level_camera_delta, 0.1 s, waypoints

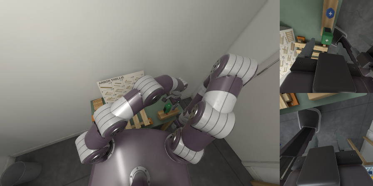R 270 708 198, 1 100 1, 94 -1 34, 62. L 222 644 342, 0 100 1, 34 1 -94, 75. Base. Camera 902, 0 83 56, 100 0 0

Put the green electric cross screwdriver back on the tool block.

done
